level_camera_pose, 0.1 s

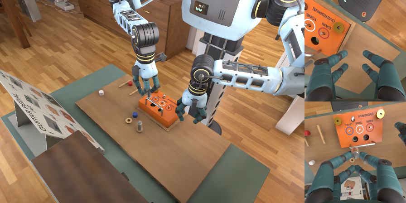R 0 493 556, 3 100 -1, 63 -3 -78, 14, tips 18 -14 130, 19 16 130, -19 4 131, -19 -6 130. L 170 554 485, 1 100 2, 97 0 -23, 34, tips 19 25 131, 19 -25 131, -19 -25 131, -19 25 131. Base. Camera 665, 4 71 71, 100 -5 0
R500623389503600499563497422014t500500500i500500500m500500500r500500500 L543639371501600502597500477034t500500500i500500500m500500500r500500500 B500500500

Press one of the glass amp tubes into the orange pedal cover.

R505631391505600500573496432000t500518492i500472485m500472480r500527482 L543639371501600502597500477033
